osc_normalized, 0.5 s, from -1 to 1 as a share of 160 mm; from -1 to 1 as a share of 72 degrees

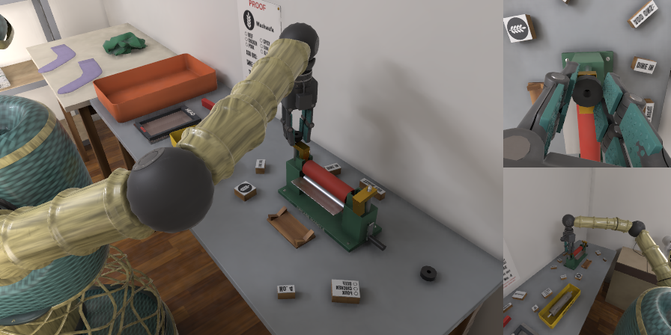R 719 158 180, -1 1 -100, 94 33 -1, 28. Camera 693 -679 722, -9 79 -61, 100 6 -6

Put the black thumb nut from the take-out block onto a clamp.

[-0.001, 0.007, -0.003, -0.007, 0.009, -0.800, 0.65]
